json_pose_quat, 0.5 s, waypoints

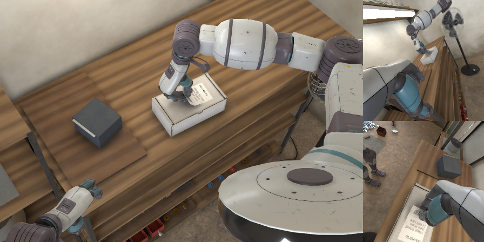R 622 -338 972, -14 -43 -89, 27 85 -46, 0, tips 21 48 152, 30 65 154, 6 64 154. L 491 153 1002, 12 -23 -97, -41 88 -26, 76, tips 21 -10 153, 30 -106 155, 6 -106 155. Base. Camera 26 310 2158, 37 -40 -84, -68 -74 5
{"right": {"position": [0.622, -0.338, 0.972], "rotation": [0.038, -0.152, -0.960, 0.232], "gripper": 0.000, "thumb": [0.021, 0.048, 0.152], "index": [0.030, 0.065, 0.154], "middle": [0.006, 0.064, 0.154]}, "left": {"position": [0.491, 0.153, 1.002], "rotation": [0.033, -0.214, 0.968, -0.128], "gripper": 0.076, "thumb": [0.021, -0.010, 0.153], "index": [0.030, -0.106, 0.155], "middle": [0.006, -0.106, 0.155]}, "base": [0.000, 0.000, 0.000]}

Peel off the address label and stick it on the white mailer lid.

{"right": {"position": [0.623, -0.338, 0.963], "rotation": [-0.003, -0.155, -0.988, -0.028], "thumb": [0.021, 0.055, 0.150], "index": [0.030, 0.061, 0.152], "middle": [0.006, 0.061, 0.152]}, "left": {"gripper": 0.075}}
